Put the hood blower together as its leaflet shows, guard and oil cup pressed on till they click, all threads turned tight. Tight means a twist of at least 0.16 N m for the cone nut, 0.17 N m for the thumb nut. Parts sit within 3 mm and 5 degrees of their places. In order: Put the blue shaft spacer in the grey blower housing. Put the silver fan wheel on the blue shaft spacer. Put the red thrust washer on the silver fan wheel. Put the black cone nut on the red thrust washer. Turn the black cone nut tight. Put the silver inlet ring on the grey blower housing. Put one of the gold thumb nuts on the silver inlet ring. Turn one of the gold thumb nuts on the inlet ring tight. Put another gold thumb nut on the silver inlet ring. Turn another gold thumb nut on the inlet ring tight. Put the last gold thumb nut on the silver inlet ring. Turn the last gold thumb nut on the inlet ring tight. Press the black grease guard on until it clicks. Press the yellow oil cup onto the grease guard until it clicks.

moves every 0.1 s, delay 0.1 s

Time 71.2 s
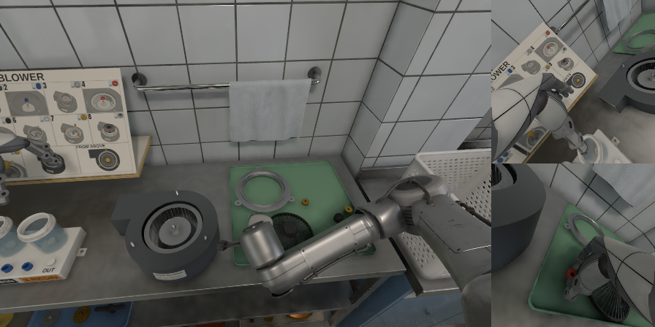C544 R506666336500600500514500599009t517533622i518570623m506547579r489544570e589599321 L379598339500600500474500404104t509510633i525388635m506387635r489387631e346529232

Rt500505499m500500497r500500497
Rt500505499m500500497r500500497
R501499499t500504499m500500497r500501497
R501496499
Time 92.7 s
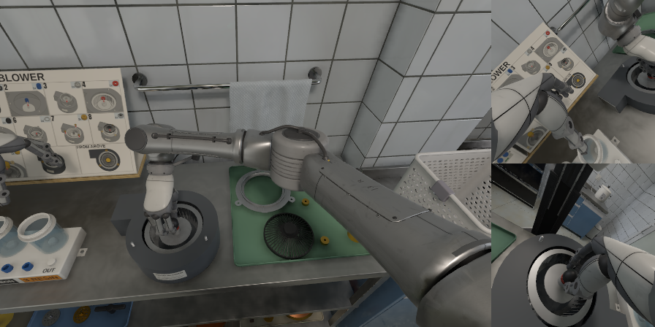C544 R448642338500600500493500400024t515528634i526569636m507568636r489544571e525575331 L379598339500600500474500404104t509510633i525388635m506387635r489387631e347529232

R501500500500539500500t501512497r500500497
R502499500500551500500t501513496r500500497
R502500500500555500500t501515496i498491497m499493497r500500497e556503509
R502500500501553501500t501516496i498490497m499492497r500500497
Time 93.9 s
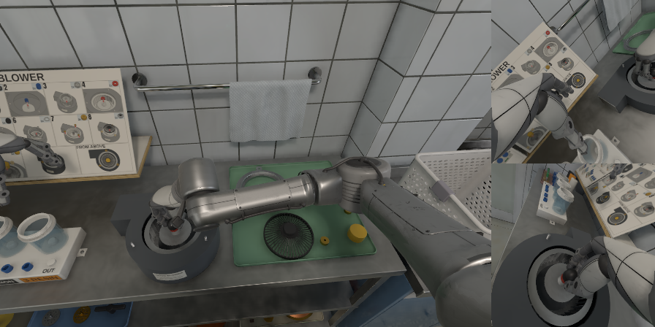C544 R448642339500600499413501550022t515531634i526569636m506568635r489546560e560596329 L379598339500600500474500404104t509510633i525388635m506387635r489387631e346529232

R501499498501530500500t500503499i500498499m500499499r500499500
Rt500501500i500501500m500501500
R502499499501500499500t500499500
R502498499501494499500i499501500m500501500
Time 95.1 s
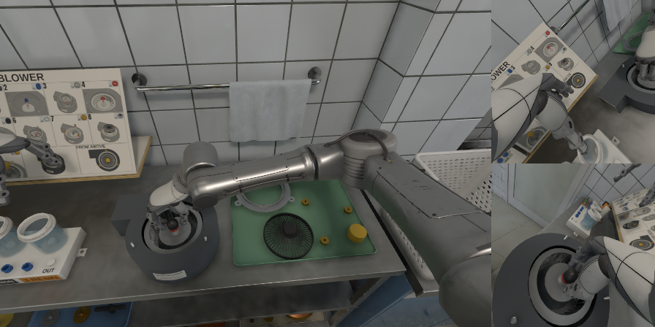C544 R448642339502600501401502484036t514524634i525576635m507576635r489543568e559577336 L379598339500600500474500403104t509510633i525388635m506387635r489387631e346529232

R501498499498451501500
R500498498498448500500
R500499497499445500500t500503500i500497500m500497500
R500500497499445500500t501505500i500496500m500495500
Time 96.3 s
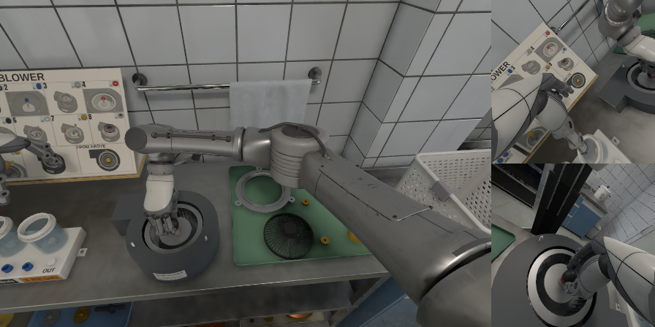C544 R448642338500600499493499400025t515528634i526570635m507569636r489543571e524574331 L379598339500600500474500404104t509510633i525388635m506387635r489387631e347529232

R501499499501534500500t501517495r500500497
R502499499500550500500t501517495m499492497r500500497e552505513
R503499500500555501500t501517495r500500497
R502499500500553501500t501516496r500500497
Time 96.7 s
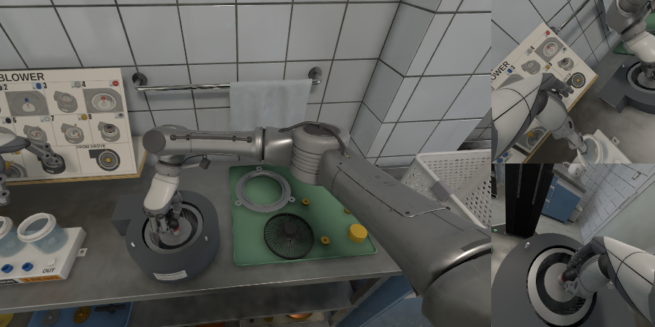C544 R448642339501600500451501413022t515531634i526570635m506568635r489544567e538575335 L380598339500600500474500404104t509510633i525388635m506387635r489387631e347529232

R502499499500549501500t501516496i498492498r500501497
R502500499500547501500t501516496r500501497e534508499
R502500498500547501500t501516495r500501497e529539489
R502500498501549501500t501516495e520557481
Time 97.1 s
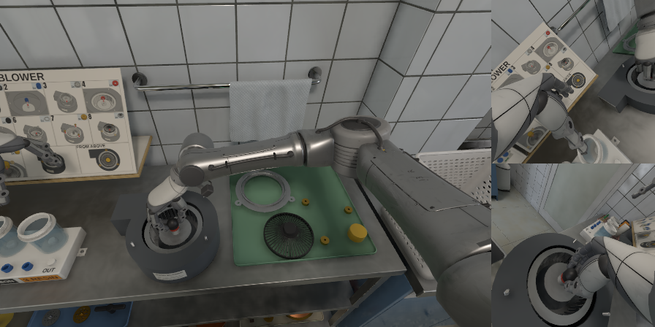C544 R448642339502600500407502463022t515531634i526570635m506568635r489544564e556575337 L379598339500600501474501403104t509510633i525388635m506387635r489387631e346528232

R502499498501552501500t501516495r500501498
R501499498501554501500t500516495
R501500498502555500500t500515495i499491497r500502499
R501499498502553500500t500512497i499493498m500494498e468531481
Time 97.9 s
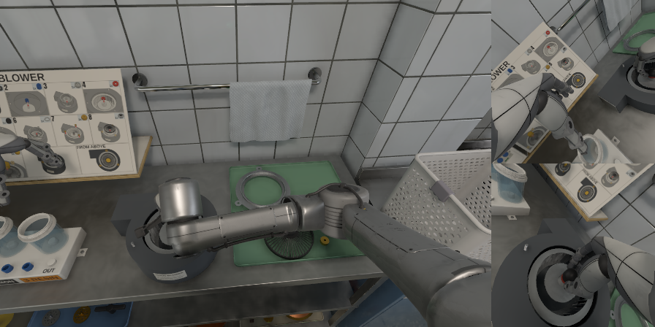C544 R449642339500600499445501583024t515530634i526571635m506569635r489546561e552606323 L379598339500600500474500403104t509510633i525388635m506387635r489387631e347529232

R500498499500479500500i500501500m500501500
R500498499500458500500t500498500i500503500m500502500
R502498500500447501500t499496499i500504500m500504499e527460521
R502497500499445501500t499495499m500504499
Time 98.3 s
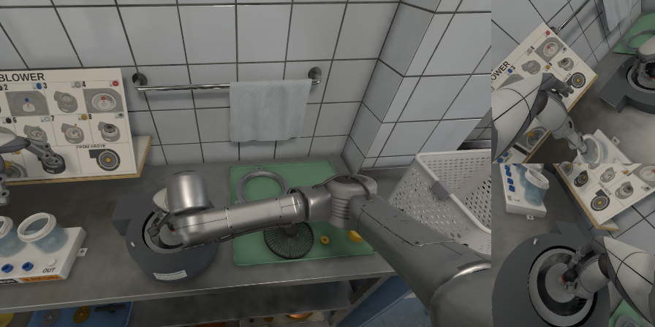C544 R448642339501600500421501562027t515529634i526573635m506572635r489546561e557600327 L379598339500600501474501404104t509510633i525388635m506387635r489387631e347529232

R501497500499448501500t500498500m500503500r500499502
R500497501499452501500r500498505e490451517
R501497501499453501500m501501501r500499506
R500497500499454501500r500499506
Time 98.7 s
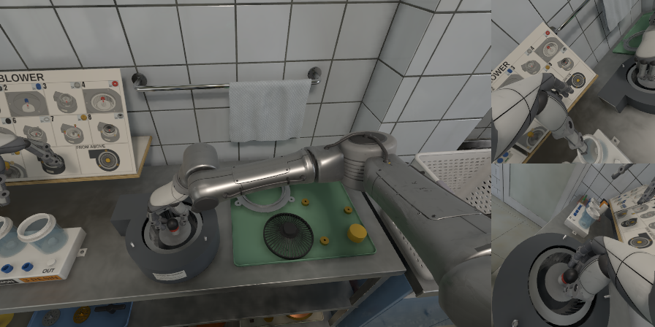C544 R448642339502600501400502496035t514525634i526576635m506575635r489545562e559578336 L379598339500600500474500403104t509510633i525388635m506387635r489387631e346529232

R500497499499452501500r500499505
R500498498498448500500
R500499497498446500500t500502500i500497500m500497500r500500502
R500500497499445500500t501504500i500495500m500495500
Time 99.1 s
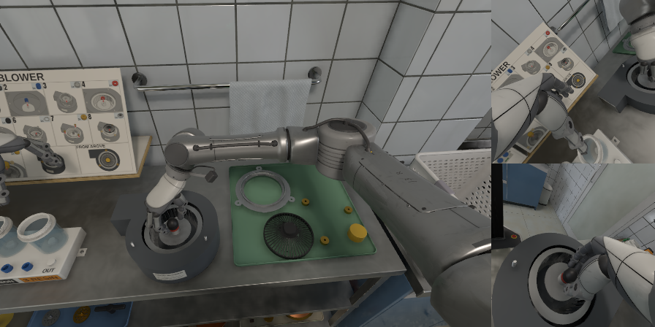C544 R448641339500600501434501424035t514525634i526576635m507576636r489543570e544574336 L379598339500600500474500404104t509510633i525388635m506387635r489387631e346529232

R500500498500454499500i500495500m500494500
R501499498500474499500t501504500i500495500m500494500
R502498498500491499500i500495500m500494500
Rt500499500i500497500m500494500
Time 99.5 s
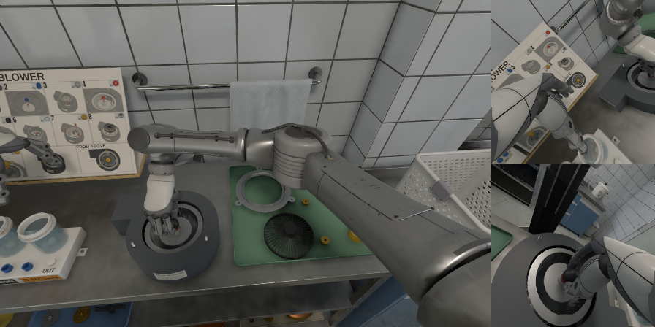C544 R449642339499600499491499400026t515528634i526571636m507570636r489543571e526575331 L379598339500600500474500403104t509510633i525388635m506387635r489387631e347529232

Rt500505499i499498499m500498498
Rt501512497i499495498m500496497r500500497
Rt502519495i499493497m499493496
R501499499500509500500t501517496i499492498r500500497e505498502
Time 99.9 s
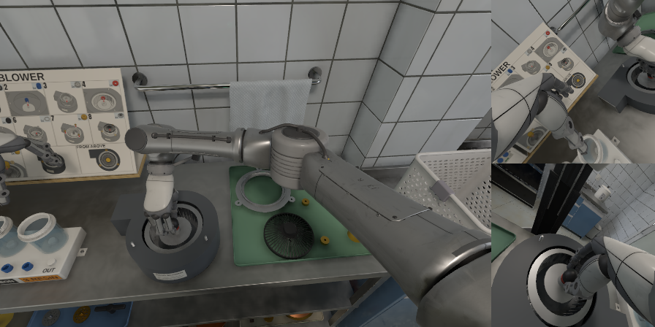C544 R448642338500600499493499400024t515529634i525570635m507568635r489543571e524574331 L379598339500600500474500404104t509510633i525388635m506387635r489387631e347529232

R501499499500530500500t501517496m500491497r500500497
R502499499500547500500t501516496m500492497r500500497
R503499500500554500500t501516495r500500497e555503512
R503500500500554501500t501516496i499491498r500501497
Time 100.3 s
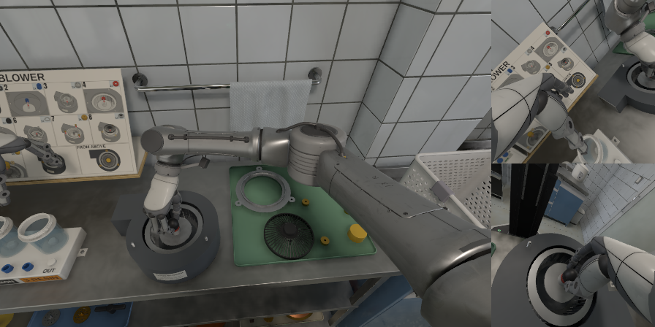C544 R448642339501600500455500411022t515530634i526569635m507568635r489543566e537575334 L380599339500600500474500404104t509510633i525388635m506387635r489387631e347529232

R502500500501550501500t501516496r500501497
R502500499500547501500t501515496i498491497r500501497e535503501
R502500497500547501500t501516495e531536490
R502500498500549501500t501516495r500501498e523557482
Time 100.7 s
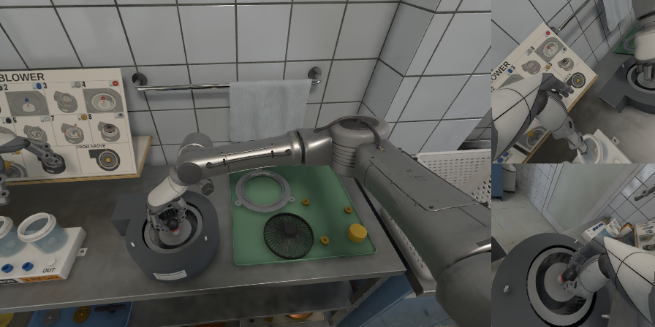C544 R448642339502600500406502467022t515531634i526569636m507568635r489545562e555574337 L379598339500600501474501403104t509510633i525388635m506387635r489387631e346529232

R502499498501551501500t501516495
R502499498502554501500t501515496r500502499
R501499498501556501500t500515496
R501499498501555500500t500513496i499491498m500492497e468536479
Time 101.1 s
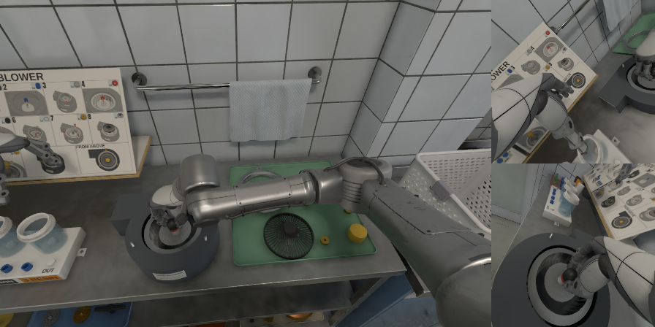C544 R448642339501600499405501532022t515531634i526570635m507568635r489546561e560596328 L379598339500600500474500404104t509510633i525388635m506387635r489387631e346528231

R501499498501538499500t500506499i500496499m500496499r500499500e472516489
R500499498502516499500t500501500i500501500m500501500
Rt500499500
R501498499501498500500i499501500m500501500
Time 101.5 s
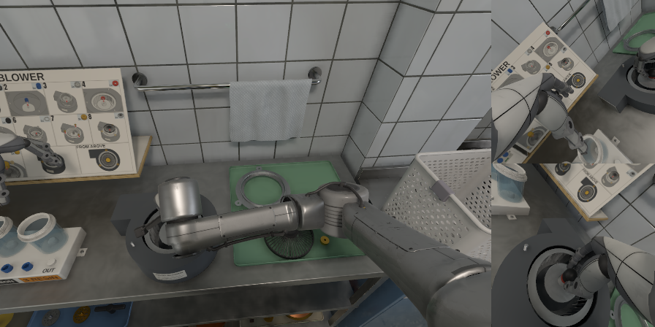C544 R449642339500600499445501583024t515530634i526570635m507569636r489546560e552606323 L379598339500600500474500404104t509510633i525388635m506387635r489387631e347529232

R501498499500482500500i500501500m500501500
R501498499500461500500t500499500i500502500m500502500
R501498500500449500500t499496500i500505500m500505500r500499502e527462521
R501497500499446500500i500504500m500506499r500499506
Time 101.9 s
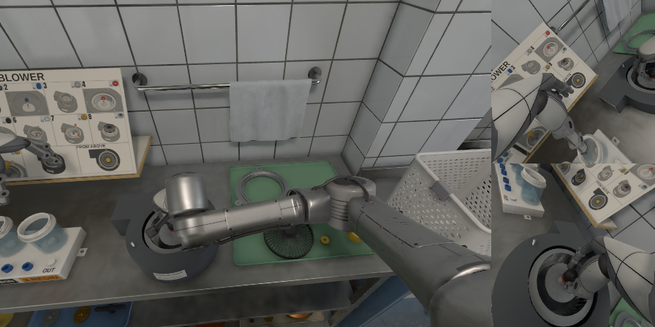C544 R449642339501600500423501564027t515529634i526572635m507572636r489546560e557601326 L379598339500600501474500404104t509510633i525388635m506387635r489387631e347529232

R501497500499448501500i500502500r500499506
R501497501499451501500m500501500r500499506
R501497501499453501500r500499505e482461512
R501497500499453501500r500499504
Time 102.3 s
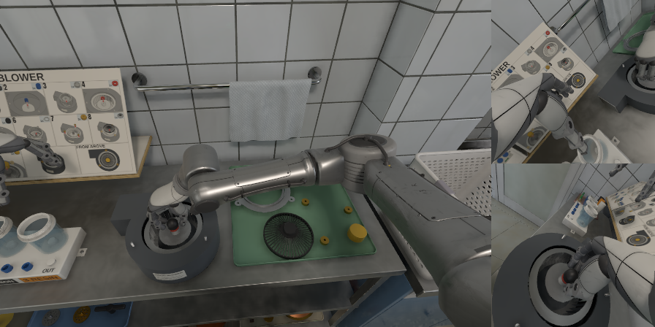C544 R448642339502600501400502492035t514525634i526576636m507577635r489544567e559579335 L379598339500600500474500403104t509510633i525388635m506387635r489387631e346529232

R500498499499452501500
R500498498498449500500
R500499498498446500500t500502500i500498500m500498500r500500501
R500499497499445500500t501505500i500495500m500495500
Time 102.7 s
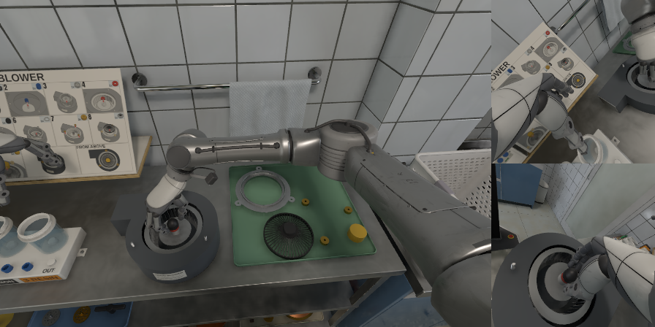C544 R448642339500600501424501435035t514525634i526576636m507576635r489543571e546575336 L379598339500600500474500404104t509510633i525388635m506387635r489387631e346529232

R500499497500451499500i500495500m500495500
R500499497500470499500t501504500i500494500m500495500
R501499498500488499500t500499500i500494500m500495500
R503499499500497499500i500494500m500495500
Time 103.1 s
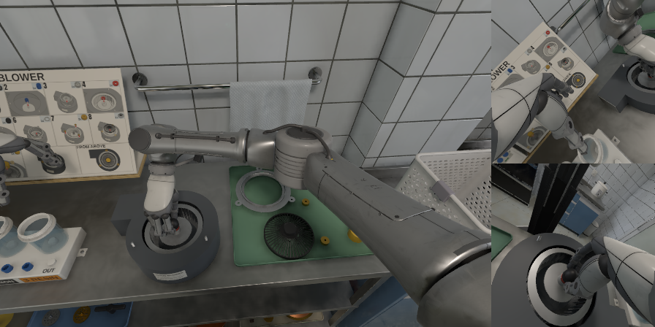C544 R448642338499600500490499400026t515528634i526571636m507571635r489543571e526575331 L379598339500600500474500403104t509510633i525388635m506387635r489387631e347529232

Ri500500499m500495500
Rt501507499i499497499m500498499r500500499
Rt501514497i499494498m500496497r500500497
R501499500500505500500t502519495i499490497m500493496e501497501
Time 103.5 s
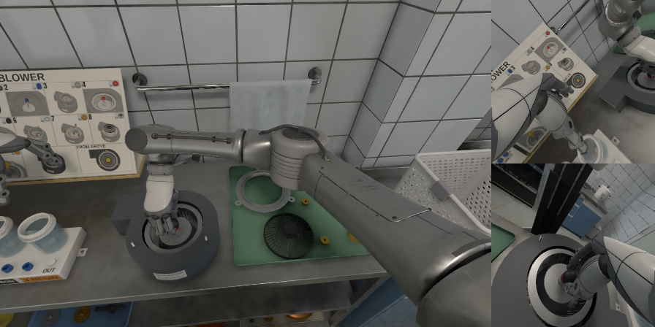C544 R448642338500600499493499400025t515527634i526569636m507568636r489543571e524575331 L379598339500600501474500404104t509510633i525388635m506387635r489387631e347529232

R501499499500525500500t501512497i499493498m500495498r500500497e524500508
R502499499501545500500t501512497i498492498m500494498r500500497
R503499500500554500500t501514497i498492498r500500497
R503500500500555501500t501516496i498490497m500493497r500500497e555499509
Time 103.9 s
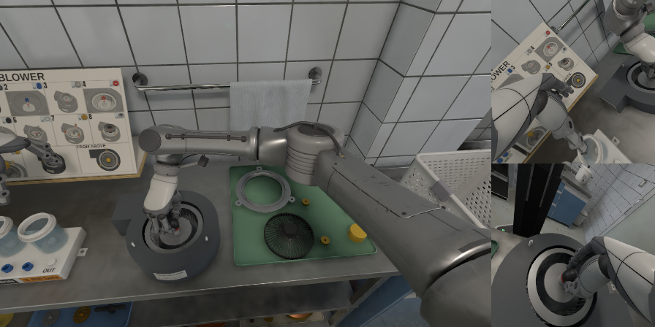C544 R448642339501600500459501409023t515530634i526569636m507568635r489543567e536575334 L380598339500600500474501404104t509510633i525388635m506387635r489387631e347529232

R502500500500551501500t501516496m500492497r500501497
R502500499500548501500t501516496r500501497e538500502
R502500498500547501500t501516496m499492497r500501497e533532492
R502500498500548501500t501516496e525555483
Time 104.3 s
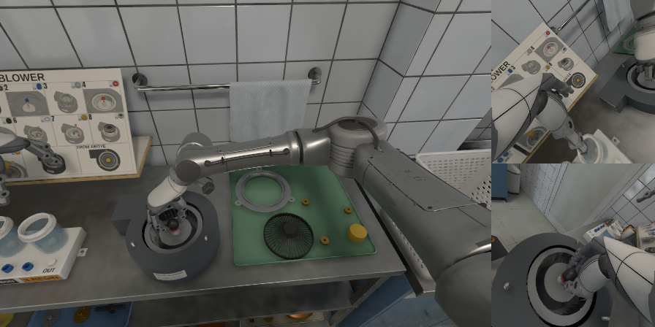C544 R448642339502600500407502464022t515530634i526569636m507568635r489544563e555574337 L379598339500600501474501403104t509510633i525388635m506387635r489387631e346529232

R503499498501551502500t501516495r500501498
R502499498501554501500t501516495
R501500498501555501500t501516496r499502499
R501500498501555500500t501515496
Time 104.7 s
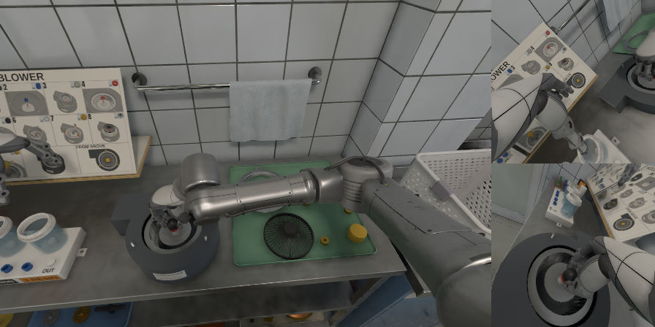C544 R448642339501600499408501538022t515531634i526569636m506568635r489545561e560596329 L379598339500600500474500404104t509510633i525388635m506387635r489387631e346529232

R501499498501543500500t500508498i499495499m500496499r500501500e471520487
R501499498501521500500t500501500i500501500m500500501r501499500
R501499498501505499500t500499500m500501500
R501499499501499499500i500501500
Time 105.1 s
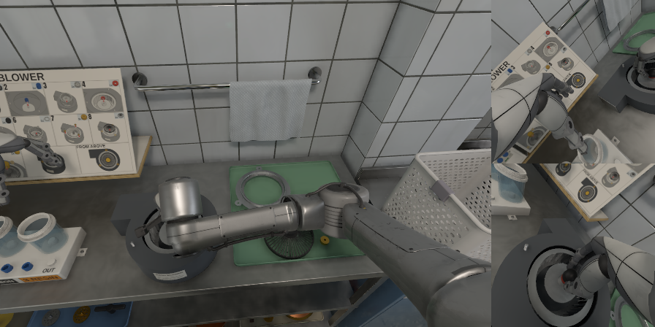C544 R449642339499600499444501583023t515530634i526569636m506569635r489547560e552606323 L379598339500600500474500404104t509510633i525388635m506387635r489387631e347529232

R501499499501486500500i500501500m500501499
R501498499500465500500t500499500i500501500m500501500
R501497499499451500500t499495500i500505500m500505500r500500501e527464520
R501497499499447501500i500505500m500507500r500498505
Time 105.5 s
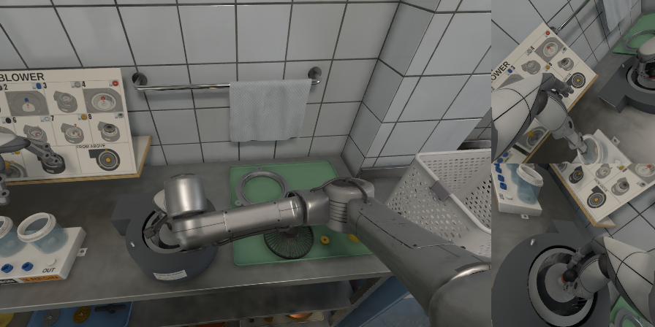C544 R449642339501600500432501574026t515529634i526572636m506570635r490546560e556602326 L379598339500600501474501404104t509510633i525388635m506387635r489387631e347529232

R501497499499447501500t500497500r500499506
R501497500499450501500t500501500m500502500r500499506
R501497501499452501500t500501500r500499506
R501497501499453501500i500499499e475476507
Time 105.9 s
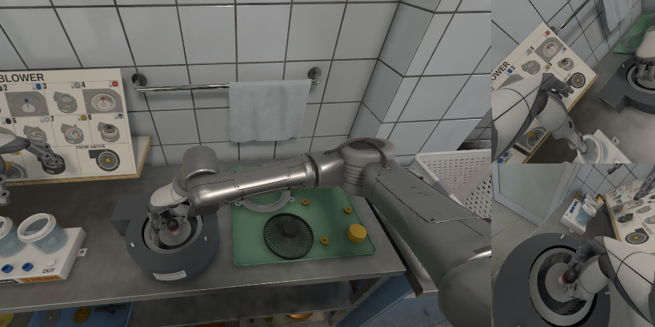C544 R448642338502600501400502495036t514524634i526577636m506577635r490544566e560581335 L379598339500600500474500403104t509510633i525388635m506387635r489387631e346529232

R500497499498453501500
R500498498498451501500r500500501
R500498498499447501500t500502500i500499500m501499500
R500499497499445500500t501505500i500496500m501495500
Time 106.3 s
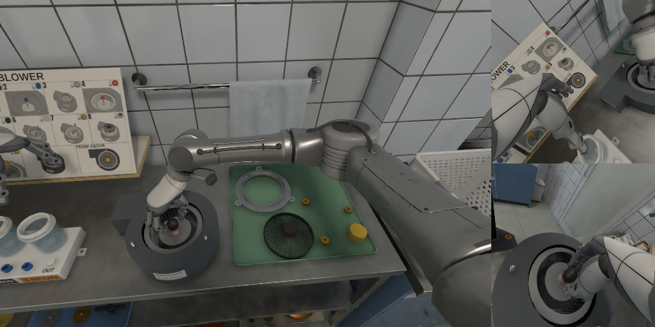C544 R449642339500600501428501430035t514525634i526576635m506577635r490543571e547575336 L379598339500600500474500404104t509510633i525388635m506387635r489387631e346528232

R499499497499448499500m500495500e434493484
R500499497499465499500t501505500i500496500m500495500
R501499497500486499500t500499500i500496500m500495500
Ri500496500m500495500
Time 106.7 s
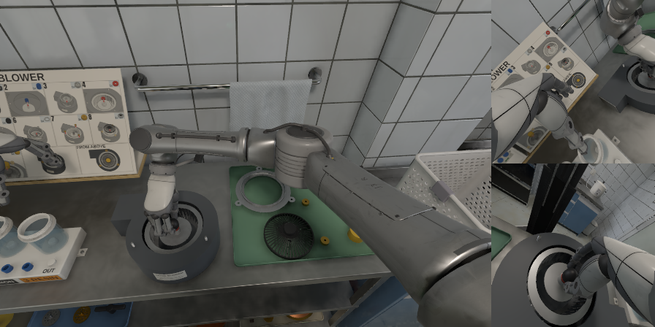C544 R449642339499600499490499400027t515529634i526572635m507572635r490543571e526574331 L379599339500600500474500403104t509510633i525388635m506387635r489387631e347529232

Ri500498500m500495500
Rt501508499i499499500m500498499
Rt502515497i499497499m500496498r500501498
R501499500500502500500t502521494i499494498m499493496r500500497
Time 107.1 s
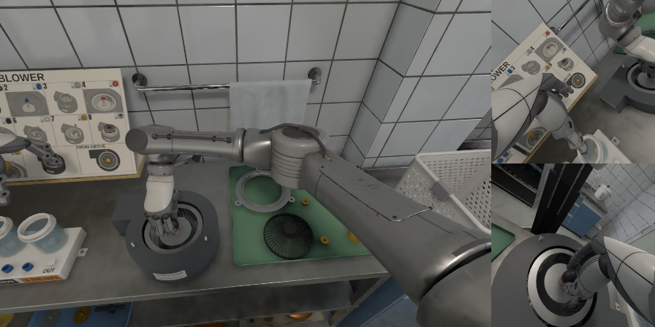C544 R448642338500600500492500400025t515528634i526569635m507568636r490543571e524574331 L379598339500600501474500404104t509510633i525388635m506387635r489387631e346529232

R501499499500520500500t502518495i499493498r500500497
R502499499500542500500t501518495i499491497m499491496r500500497e545506512
R502499499500553500500t501518495r500500497
R502499499500555500500t501518495r500500497
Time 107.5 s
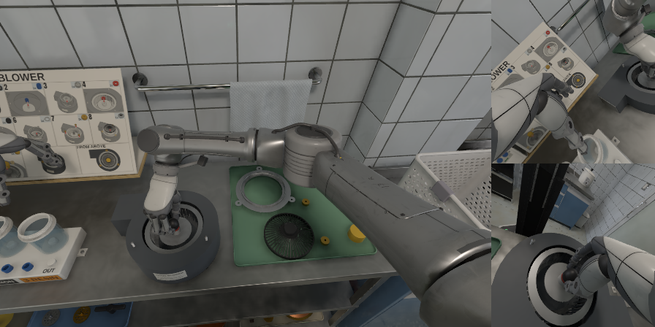C544 R448642339500600500472500404022t515531634i526570635m506568635r490543568e535575334 L380599339500600500474500404104t509510633i525388635m506387635r489387631e347529232

R502499500500552501500t501518495i499492498m500492497r500500497e547494507
R502500499500548501500t501518495r500501497
R502500498500547501500t501518495r500501497e533522495
R502500498500548501500t501517495e527554484
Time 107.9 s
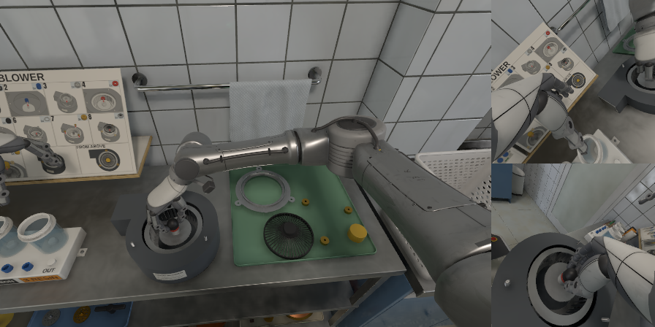C544 R448642339502600500408502461022t515531634i526569635m506568635r490544563e554573337 L379598339500600501474501403104t509510633i525388635m506387635r489387631e346529232

R502499498501550502500t501518495i498492498r499501498e515561478
R502499498502552501500t501517495
R501499498501555500500t501517495r499502499
R501500498501555500500t500517495i499490497m500491497
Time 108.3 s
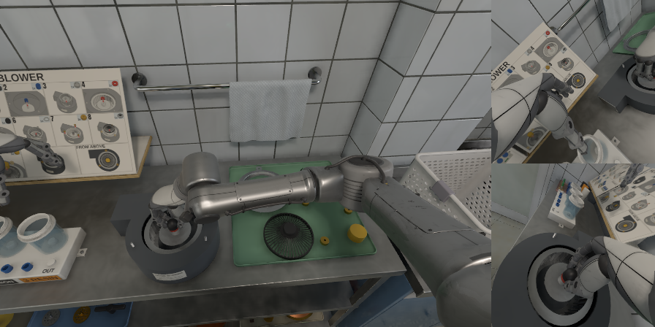C544 R448642339501600499403501524022t515531634i526570635m506569635r489545561e561595329 L379598339500600500474500404104t509510633i525388635m506387635r489387631e346529231

R501499498502547500500t500510497i499494498m500495498e470524485
R500499499502525500500t500502500i500499500m500499500r500499500
R500499499t500499500i500501500m500501500
hold
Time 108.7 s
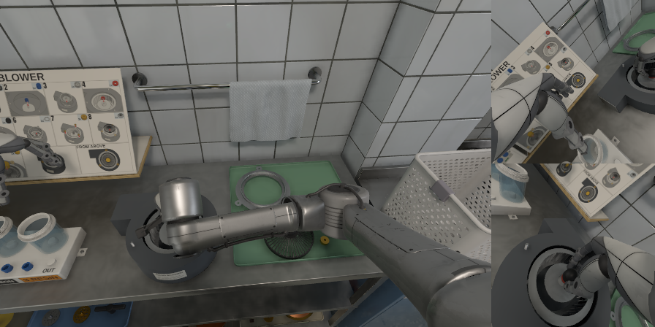C544 R449642339499600499444500583023t515530634i526570635m506569635r489546560e552606323 L379598339500600500474500404104t509510633i525388635m506387635r489387631e347529232

R501498499500490499500i500502500m500501500
R501498499500469499500t500500499m500501500
R501498499500453500500t499496500i500504500m500504500e528466520
R502497500500447501500t499495500i500504500m500507500r501499505
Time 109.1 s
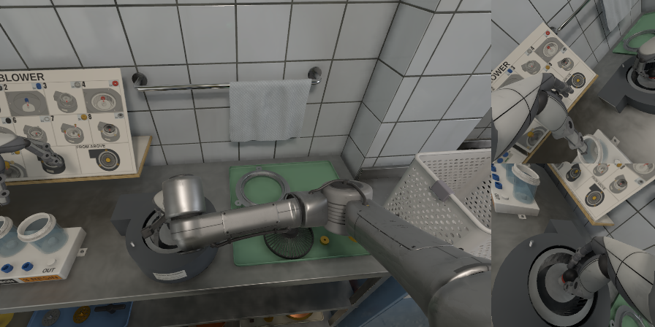C544 R448642339501600499429501570026t515529634i526572636m506571636r489545560e555603325 L379598339500600501474501404104t509510633i525388635m506387635r489387631e347529232

R502497500499447501500t499497500m500506499r501498507
R501497500499449501500m500502500r500498508
R500497501499452501500r500499506e485455515
R500497501499453501500
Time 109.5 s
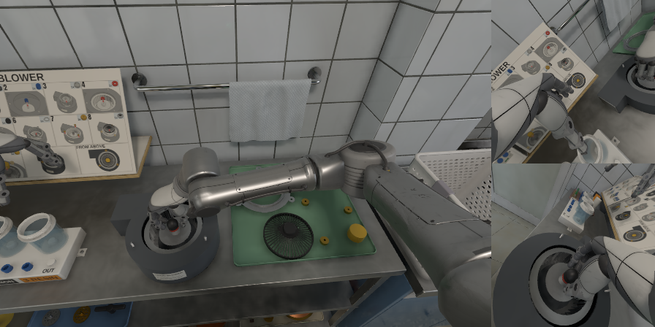C544 R448642338502600500400502499036t514525634i526576636m506578635r489543567e560582334 L379598339500600500474500404104t509510633i525388635m506387635r489387631e346529232

R500497499499453501500r500500502
R500497499499451501500
R500498498498448500500i500499500m500499500
R500499497499445499500t501503500i500495500m500495500
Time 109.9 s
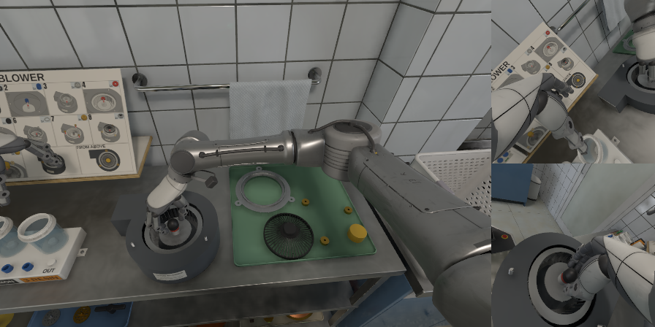C544 R448642339500600501420501441035t514525634i526576636m506577636r489543571e548575336 L379599339500600500474500404104t509510633i525388635m506387635r489387631e346529232

R500500497499445499500t501504500m500495500
R500499498499461499500i500494500m500494500
R501499498500483499500t501503501i500494500m500494500
Rt500499500i500494500m500494500
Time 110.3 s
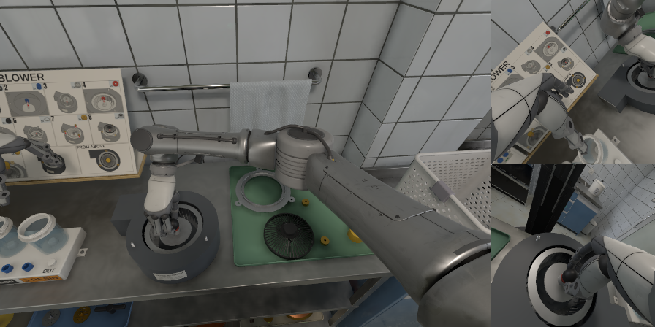C544 R448643338499600499489499401027t515528634i526571636m506571636r489543571e526575331 L379599339500600500474500403104t509510633i525388635m506387635r489387631e347529232

Ri499499500m501497500
Rt501507498i499496498m500497498
Rt501514497i499494498m500495497r500501497
Rt502519496i499490497m500491496r500500497
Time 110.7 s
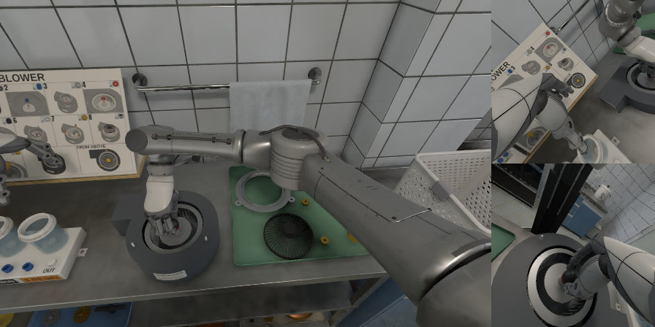C544 R448642338500600499493499400026t515527634i526569636m507568636r489543571e524575331 L379598339500600501474500404104t509510633i525388635m506387635r489387631e346529232

R502499499500516500500t501517496r500500497e513500506
R502499499500539500500t501516496i498489497r500500497
R503499500500552500500t501516496i498490497r500500497
R503499500500555501500t501517495r500500497e556502510
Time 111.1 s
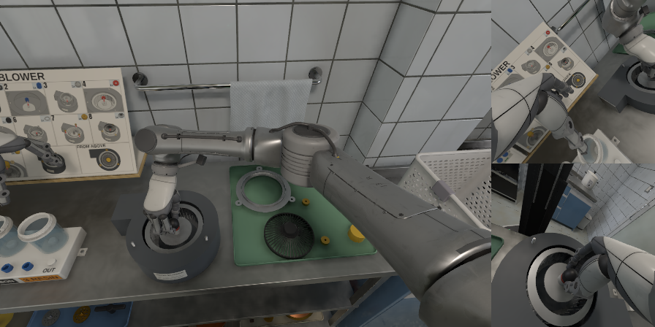C544 R448642339501600500466500406022t515529634i526568636m507568635r489543567e533575334 L380598339500600500474501404104t509510633i525388635m506387635r489387631e347529232

R503499500500552501500t501516496r500501497
R503500500500548501500t501516496r500501497
R503500498500547501500t501516496m499491496r500501497e534516497
R503500497500548501500t501516496r500501498e528548486
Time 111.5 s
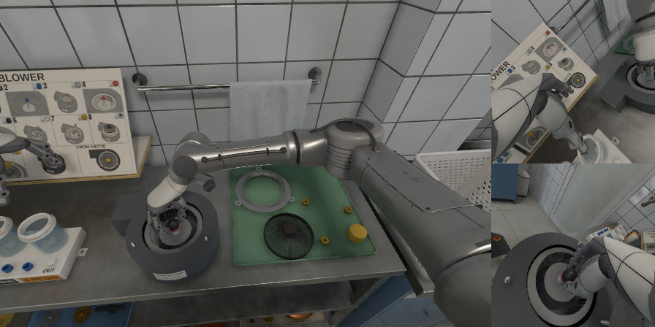C544 R448642339502600500410502457022t515530634i526569636m507568636r489544563e553574337 L379598339500600500474500404104t509510633i525388635m506387635r489387631e346529232

R502500498500550501500t501516496e517560479
R502499498501553501500t501516496r500502499
R502499497501555501500t501516496
R501500497501555501500t501515496i498489497
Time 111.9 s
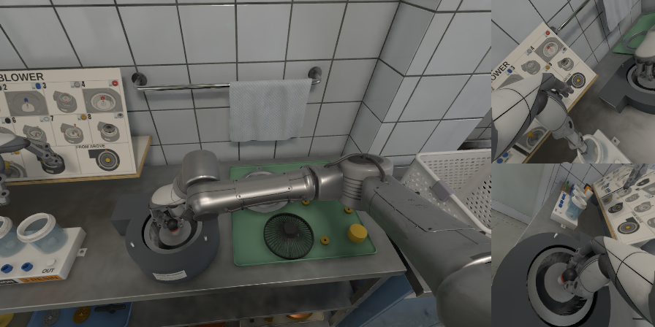C544 R448642339501600499402502520022t515530634i526569636m507568635r489545561e561594329 L379598339500600500474500404104t509510633i525388635m506387635r489387631e346528231

R501499498501550500500t500511497i498492498m500494498e469526483
R501499498501530500500t500503499i500498499m500498499
Rt500499500i500501500m500501500r500499500
R501499498501500499500
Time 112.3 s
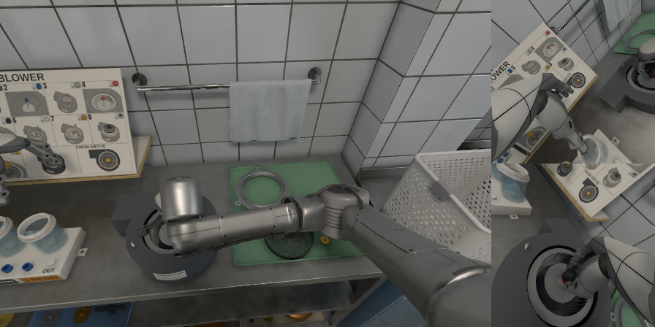C544 R449642339499600498442501582023t515530634i526569636m507568635r489547560e552607322 L379598339500600500474500404104t509510633i525388635m506387635r489387631e347529232

R501498498501494499500i500501500m500501500
R501498499500474500500t500499500i500501500m500501500e517482512
R500498499500455500500t500497500i500503500m500503500
R501497499500447501500t499495500i499507500m500506500r500499504
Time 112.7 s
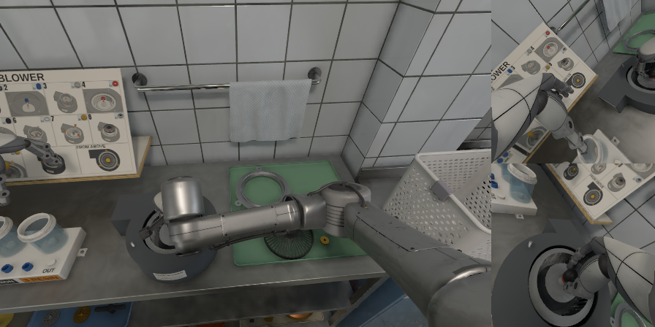C544 R449643339501600500431501573026t515528634i527571636m507571636r489546560e555604325 L379598339500600500474500404104t509510633i525388635m506387635r489387631e347529232

R502497500499446501500t500497500i499505500r500499506
R502497500499449501500t500499500r500499506
R500497501499452501500i500499500r500499506
R500497501499454501500r500499505e478468510
